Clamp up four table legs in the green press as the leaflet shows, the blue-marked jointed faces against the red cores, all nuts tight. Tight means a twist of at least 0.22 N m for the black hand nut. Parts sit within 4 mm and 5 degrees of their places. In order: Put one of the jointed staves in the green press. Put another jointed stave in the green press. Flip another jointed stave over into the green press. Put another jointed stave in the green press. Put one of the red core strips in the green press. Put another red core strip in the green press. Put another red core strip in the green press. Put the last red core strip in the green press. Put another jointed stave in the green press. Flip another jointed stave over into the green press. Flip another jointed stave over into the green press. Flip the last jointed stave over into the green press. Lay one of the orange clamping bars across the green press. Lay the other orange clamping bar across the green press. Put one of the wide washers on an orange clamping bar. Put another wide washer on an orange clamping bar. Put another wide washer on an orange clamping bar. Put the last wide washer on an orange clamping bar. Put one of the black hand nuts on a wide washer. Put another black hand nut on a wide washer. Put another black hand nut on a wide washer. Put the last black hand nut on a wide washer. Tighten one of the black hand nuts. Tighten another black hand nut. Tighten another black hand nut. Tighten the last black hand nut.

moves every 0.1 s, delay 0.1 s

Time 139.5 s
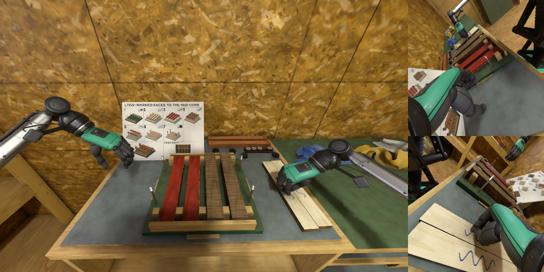C532 R580615332495600503400495501000t509546619i519544623m503552624r487551622l472553609e617571252 L423586336500600500400500498057t515489624i521417626m504417626r487417622l473415609e386565263 E500526

R500502501t501491502i502508503m500502502e486524502
Re484524503
Rt501497501i501504501m500501501e485521503
Rt502516494i499493497m500496498
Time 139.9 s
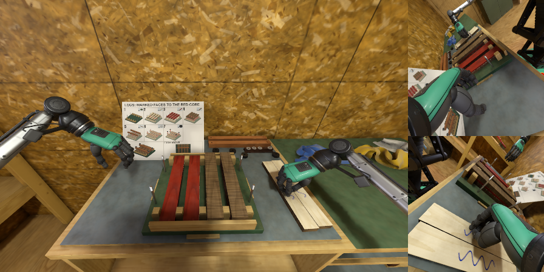C532 R580615332495600503400495501000t512538620i524548625m503552625r487551621l472553609e612580252 L423586336500600500400500498057t515489624i521417626m504417626r487417622l473415609e387565263 E500526

Rt505530486i498485493m501492496
Rt506531483i497483491m501491495
Rt505520489i500487494m501493497
Rt506513493i505493497m502495498
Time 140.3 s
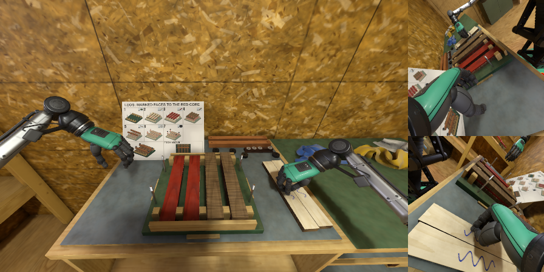C532 R580615332495600503400495501000t509546618i518545623m502551624r487551621l472553609e610583253 L423586336500600500400500498057t515489624i521417626m504417626r487417622l473415609e387565263 E500526

R501499500t505508495i505496499m502497499r500503501l500502500
R501493500t502490502i504512504m500509502r499515502l498512502
R501488496t499469504i502532506m500528503r500526501l498524502
R501486489t499463504i501539504m500532501r500526499l502523501
